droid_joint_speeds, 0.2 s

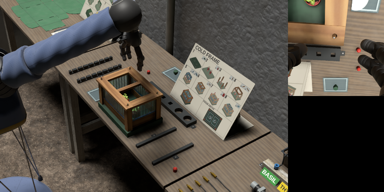R joints 124 31 -121 109 -69 24 73, 733 -151 989, 0 0 -100, -1 100 0, 93, tips 0 -63 177, 15 52 178, -15 52 178. Torso joints 595. Base. Camera -244 -1785 2237, 43 67 -61, 84 -54 -1

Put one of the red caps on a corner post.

[-0.21, -0.30, 0.05, -0.35, 0.04, -0.02, 0.00, 0.51, 0.000, 0.027, 0.000, 0.000, -0.035, 0.000, 0.000, -0.035, 0.000, 0.000, 0.000, 0.000, 0.00]
